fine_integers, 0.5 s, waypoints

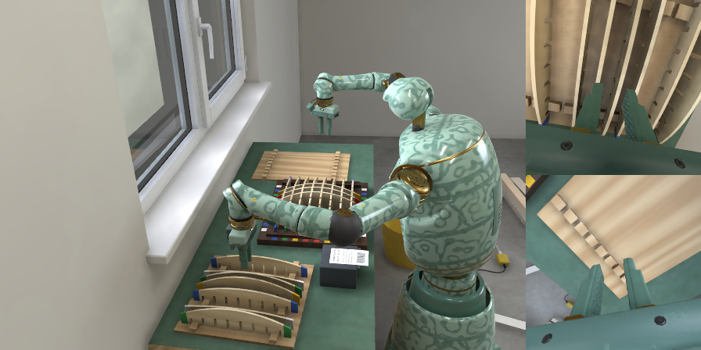R 589 -347 181, 0 0 -100, 98 -18 0, 25. L 507 538 137, -2 1 -100, -21 98 2, 25. Base. Camera -97 1543 1001, 42 -79 -45, -90 -44 -6
58898,-34681,18112,-24133,-20034,6,2486,50680,53822,13739,3236,-31080,-242,2488,0,0,0

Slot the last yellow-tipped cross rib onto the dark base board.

58897,-34686,18082,-24115,-20030,17,2486,50602,54945,7395,3244,-31099,-235,2488,3,7,0
